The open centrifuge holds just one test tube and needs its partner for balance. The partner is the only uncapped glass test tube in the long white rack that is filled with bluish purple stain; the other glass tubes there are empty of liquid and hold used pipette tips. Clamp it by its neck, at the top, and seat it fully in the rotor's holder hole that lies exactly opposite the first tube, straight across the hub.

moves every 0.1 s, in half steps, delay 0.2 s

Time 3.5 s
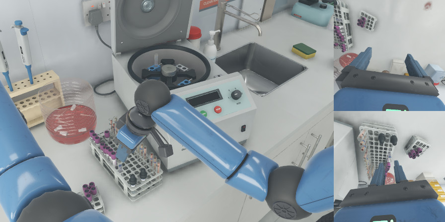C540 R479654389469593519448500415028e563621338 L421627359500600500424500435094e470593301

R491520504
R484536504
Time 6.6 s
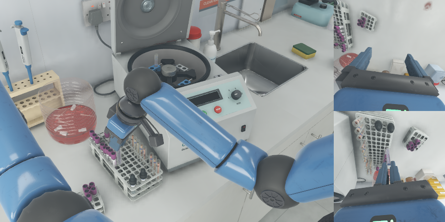C540 R474646391469593519448500415011e557617341 L421627359500600500424500435094e470593301

hold
hold
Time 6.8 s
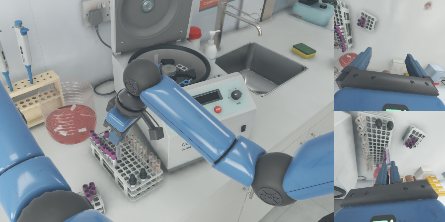C540 R474642391469593519448500415011e556616342 L421627359500600500424500435094e470593301

R504480505500502500500
R509456512500504500500
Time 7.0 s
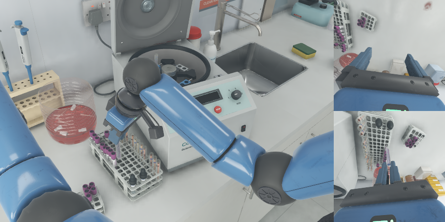C540 R474642391470593519448500415011e556616342 L421627359500600500424500435094e470593301

R513432521500506500500
R515416525500510500500
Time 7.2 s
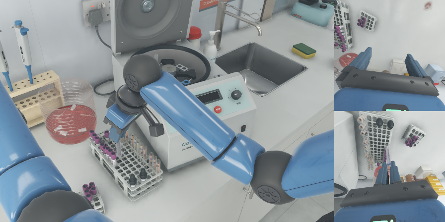C540 R474639392470593519447500415011e556615342 L421627359500600500424500435094e470593301

R519406532500510500500
R525408537500512500500
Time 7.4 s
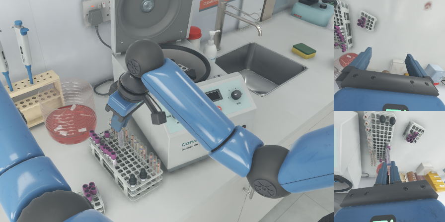C540 R476631395470593520445500417011e554614344 L421627359500600500424500435094e470593301

R531418550501514503500
R539432564502514504500
